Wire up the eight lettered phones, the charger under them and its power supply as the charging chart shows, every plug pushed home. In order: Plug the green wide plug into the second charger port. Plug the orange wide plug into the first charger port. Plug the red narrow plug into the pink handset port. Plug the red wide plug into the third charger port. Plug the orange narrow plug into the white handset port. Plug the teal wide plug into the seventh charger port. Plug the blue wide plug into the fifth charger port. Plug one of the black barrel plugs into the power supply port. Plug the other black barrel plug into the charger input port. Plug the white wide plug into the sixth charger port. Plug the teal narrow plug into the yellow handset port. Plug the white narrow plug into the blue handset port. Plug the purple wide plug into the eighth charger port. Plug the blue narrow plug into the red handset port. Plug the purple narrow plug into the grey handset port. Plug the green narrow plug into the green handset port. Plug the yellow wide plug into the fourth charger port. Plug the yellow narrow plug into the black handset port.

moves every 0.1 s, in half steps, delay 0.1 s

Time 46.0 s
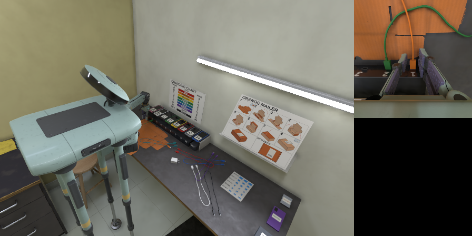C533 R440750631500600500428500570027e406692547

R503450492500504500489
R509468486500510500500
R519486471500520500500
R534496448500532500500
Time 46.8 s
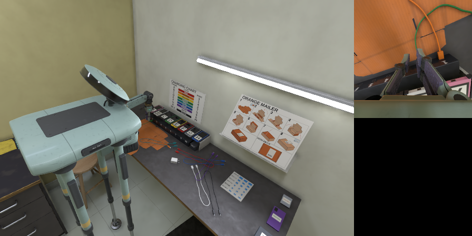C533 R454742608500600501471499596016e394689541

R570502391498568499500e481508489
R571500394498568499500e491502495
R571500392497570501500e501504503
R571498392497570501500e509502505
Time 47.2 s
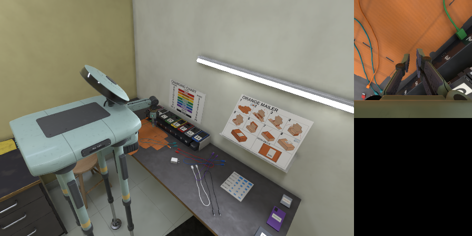C533 R469742584499600501522499598016e392690539

R571500392498568499500e519506511
R571502392498570499500e526506516
R570500396496568499500e536500519
R572502390496570499500e547504524
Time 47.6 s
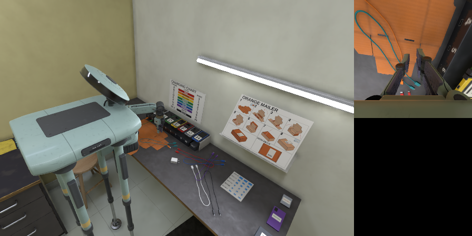C533 R485742561500600501567500574016e397690542

R571500392498570499500e556502527
R571500394498566499500e564502528
R572500390498568499500e579500529
R571500392500568500500e588498528
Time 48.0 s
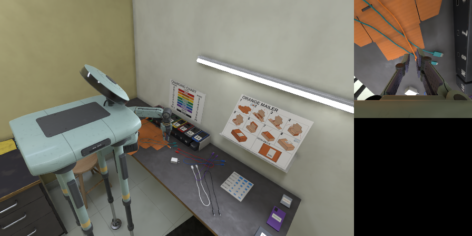C533 R500742537500600500595500531016e411690548

R571500392500570500500e599500526
R571500394498568499500e606500520
R569500393498568499500e615502512
R568500395498566499500e618500505
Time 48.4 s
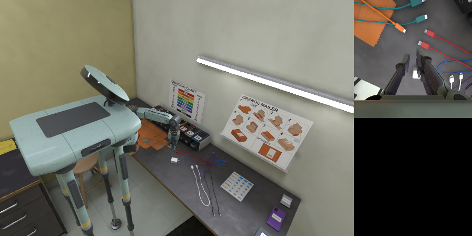C533 R515742514500600501598501479016e434690553

R571500392498568499500e627496495
R571500392498568499500
R571500392498570499500
R569500393498570499500e629500462
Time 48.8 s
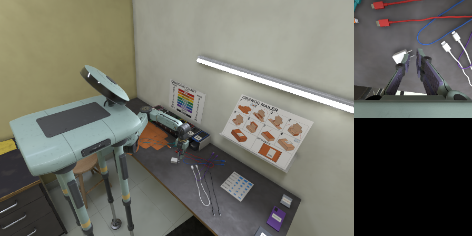C533 R531742490499600500574501433016e463690549

R569500393501568498500e623498454
R571500394499568497500e619496443
R567500399498564499500
R558500412499554497500
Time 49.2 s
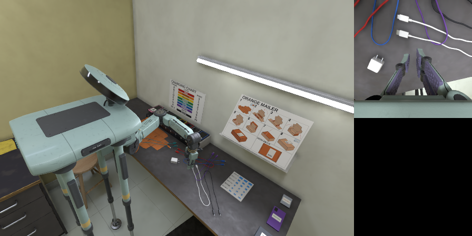C533 R545742468499600500532501405016e489689537

R548500426499546497500
R535500451499532497500
R522500470499520497500e526492475
R513500481500512500500e516496485
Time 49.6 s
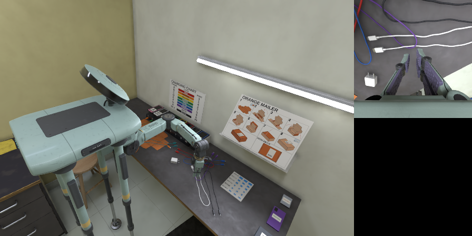C533 R553743455500600500506500400016e501689528

R509498488500508500500e510498491
R507500494
R503500499
hold
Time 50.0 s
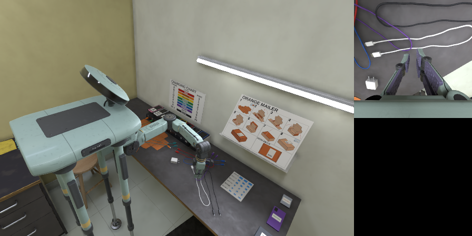C533 R555742453500600500502500400016e503688527

R500500500500502500500
hold
hold
R508512503500498500500
R515524505500496500500
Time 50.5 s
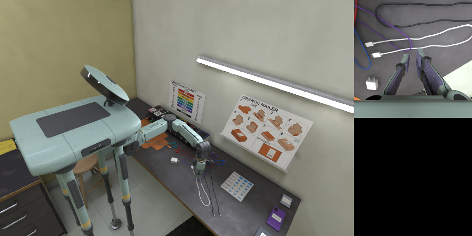C533 R555743453500600500501500400016e503689526

R519536505498494499500
R521542506499494497500
R515540505
R508534503
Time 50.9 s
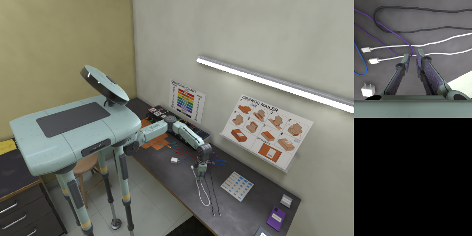C533 R559751455500600500505500400016e503694526

R504526501500500500500
R500518500
R500510500
hold
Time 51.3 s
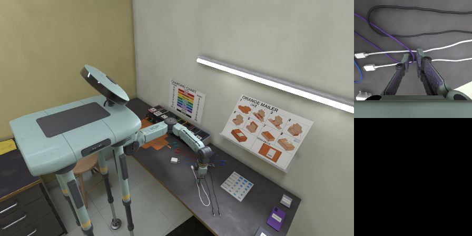C533 R560756455500600500505500400016e503696526

hold
R500500500500500500484
hold
hold
hold
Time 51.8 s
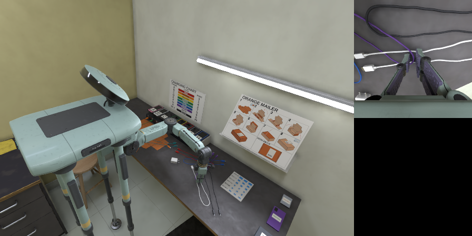C533 R560756455500600500505500400007e503696526

hold
hold
hold
hold
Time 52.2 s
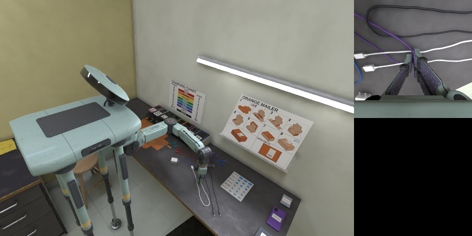C533 R560756455500600500505500400002e503696526

hold
hold
hold
R493498491
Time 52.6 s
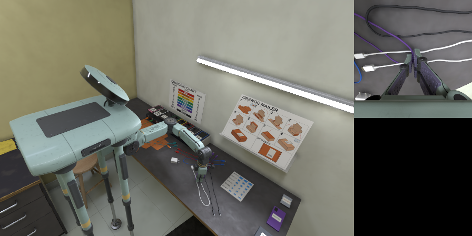C533 R560756455500600500505500400002e503696526

R483494481500502500500e503490497
R473492464500510500500e510486491
R461494450500518500500
R454498440500524500500
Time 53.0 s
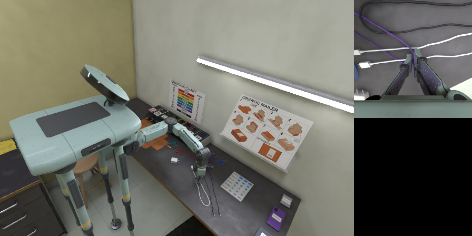C533 R555755449501600500500500400002e505695524

R452498438500528500500
R449500435499530502500
R451500435499530502500e524498468
R451502437499530502500e525496467
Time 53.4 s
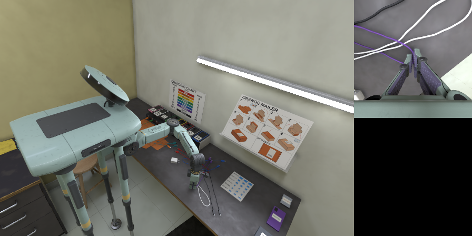C533 R544754435500600500479500402002e510695518

R452504440499528502500
R460508451497524501500
R473508464498518499500
R482506479500510500500
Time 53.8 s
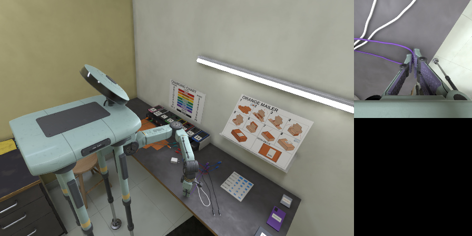C533 R535756424500600500460500408002e515696512

R491504488
hold
R498500499
hold
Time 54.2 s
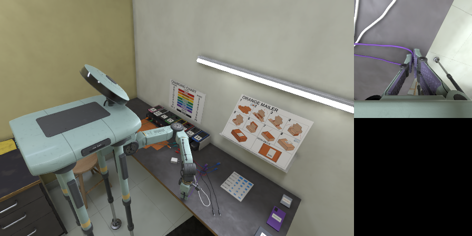C533 R533756422500600500458500409002e516696510

R500500500500502500500
hold
hold
R500500500500500500519
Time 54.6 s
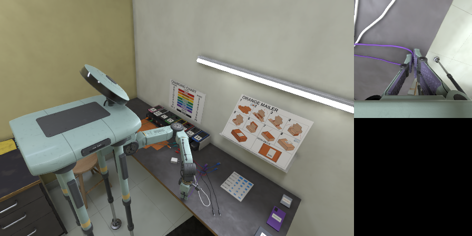C533 R533756422500600500457500410002e516696510

hold
hold
hold
hold
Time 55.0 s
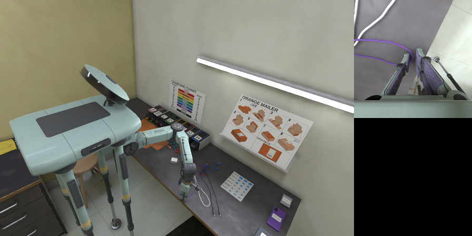C533 R533756421500600500457500410021e516696510

hold
R501498498
R508492496
R513482494
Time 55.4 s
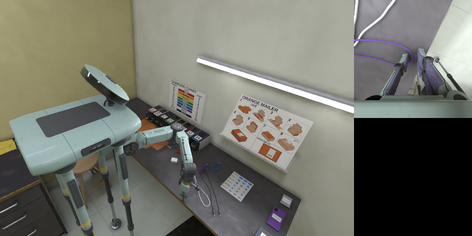C533 R534755421500600500457500410021e516696510

R510460495
R503440499500498500506e503464499
R498444506500490500500
R497460514500478500500
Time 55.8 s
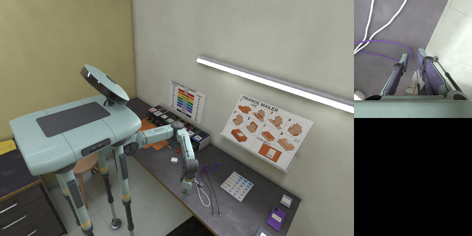C533 R535745421500600500460500408027e516690509

R497482526500458500500
R494494538500436500500e476492536
R493500549500418500500e470492540
R491500554500408500500e463490548
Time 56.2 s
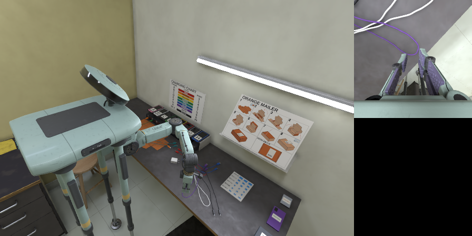C533 R534742429501600500504500400028e511688516

R489500558500402500500e461492549
R489500560499402502500e458496544
R491500559499402502500e456494544
R491500559502402501500e454488545
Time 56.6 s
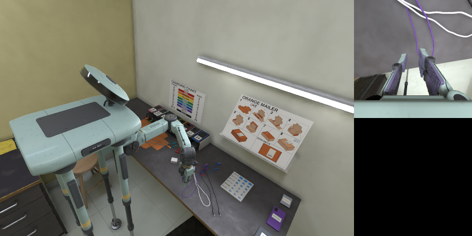C533 R532742442500600499570499429027e502687527

R491500559502402501500e453488542
R489500558500402500500e451492540
R490500556500404500500e450492537
R489502558499402502500e447488534
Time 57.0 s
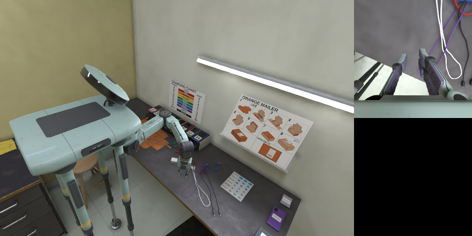C533 R530742454501600500600499495027e491685536

R489500558499402502500
R489498558502402501500
R491500559502402501500
R492502557500404500500e444488526
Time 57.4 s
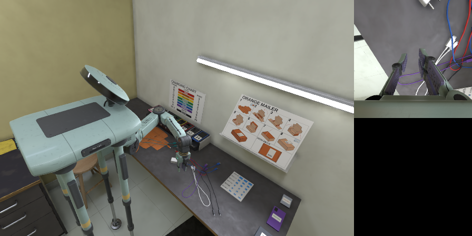C533 R527742467500600500577500564027e479683543

R491500560500400500500e440484525
R489500560500400500500e442482519
R489500558499402502500
R489500558499402502500
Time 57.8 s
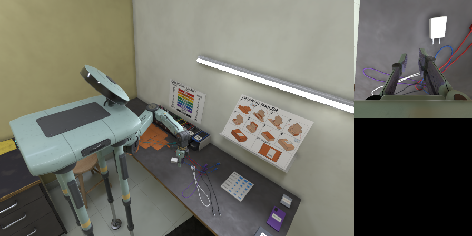C533 R525743480500600500513500599027e466680548

R491500559500402500500e447484510
R491500559502402501500
R489500558502402501500
R489500558500402500500e447486506
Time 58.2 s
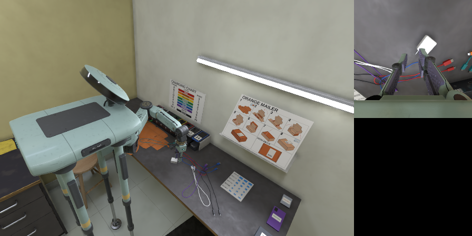C533 R523743493500600500443500582027e454678550

R491500560500400500500e447484504
R491500559500402500500e452484502
R489500558500402500500
R490500556500404500500
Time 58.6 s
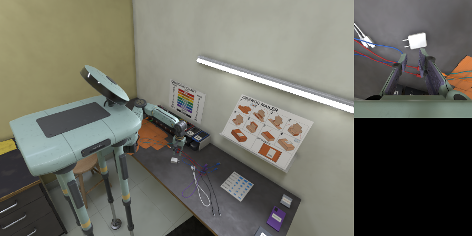C533 R521743506500600499402500521027e443674551

R491500559500402500500e463486497
R490500556502404501500e465480496
R491500554502410501500e470482495
R493500549500418500500e472486496
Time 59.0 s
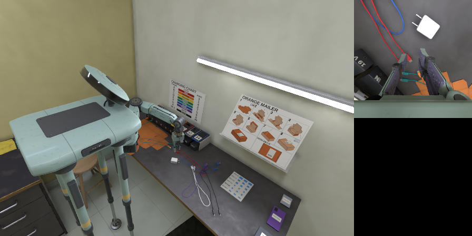C533 R519743518500600500413500451027e435671550

R493498536500438500500
R495500526500456500500
R498500516500474500500
R498500510500484500500
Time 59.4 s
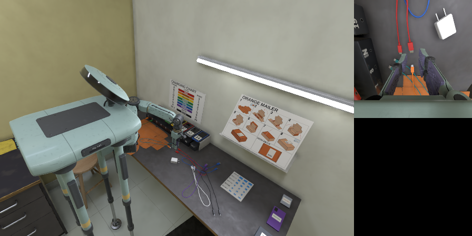C533 R518742524500600499436500423027e432670550

R498500506502490501500
hold
R500500500500498500500
hold
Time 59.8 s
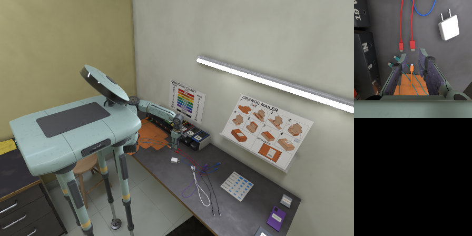C533 R518742525500600500440500420028e431670550

hold
R509506503500502500496
R519514507
R533526510500504500500
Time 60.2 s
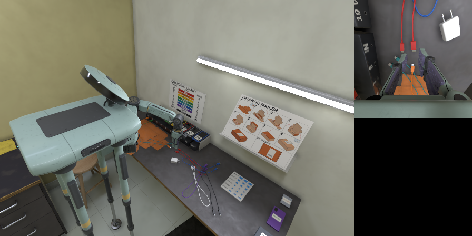C533 R520744526500600500439500420023e433671550

R544536514501506498500
R538536512500506500500e539516504
R527532508500504500500
R515528505
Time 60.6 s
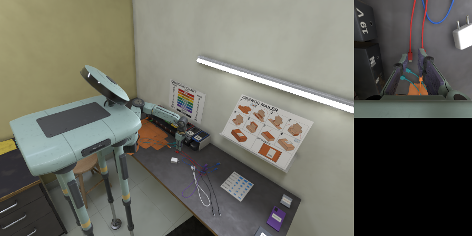C533 R527751528500600499436499423024e441675551

R508528503
R502524501
R500516500
R500506500
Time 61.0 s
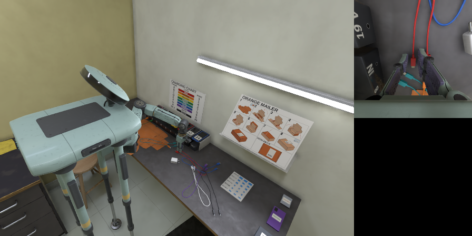C533 R528756528500600499436500423024e443678552

R500502500
R500502500500500500476
hold
hold
hold
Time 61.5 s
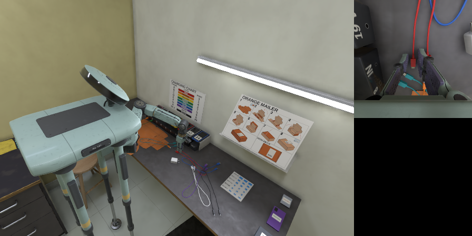C533 R528757529500600500436500423017e443678552

hold
R500500500
hold
hold
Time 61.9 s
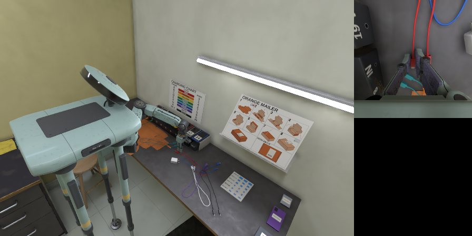C533 R528757528500600499436500423011e443678552

R500486500
R503468497500502500500
R513446483500508500500e513470494
R528432465500514500500e529462491
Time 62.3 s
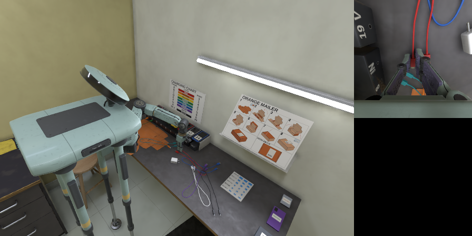C533 R529752528500600499435500424011e443675551

R545428442500524500500e554464488
R559430426500532500500
R564432419502536501500
R568432414500536500500
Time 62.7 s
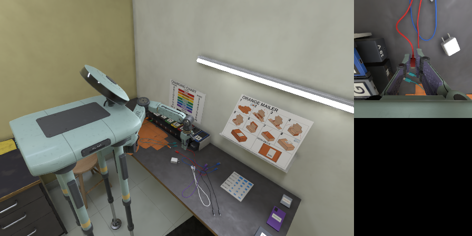C533 R540736514500600500421500438011e458668547

R566434418500534500500e587474466
R566432418498536499500e585470459
R567430416500538500500
R564430417501538498500
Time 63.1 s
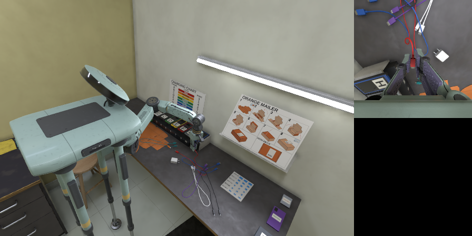C533 R554721496500600500407500462011e478662538

R558422428503540492500
R551406436504548484500e541466458
R534392459503558474500e502466482
R518380481501564462500e481498512
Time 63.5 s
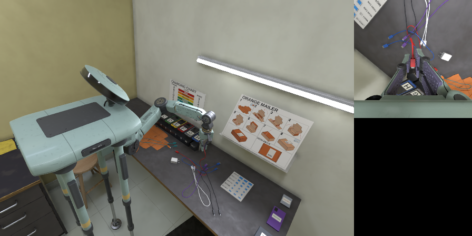C533 R566702481508600501400508496011e487656530

R506376496496564458500e470520529
R504376501496566458500e466518530
R504372499502570454500e470510523
R503374499509570452500e477510517
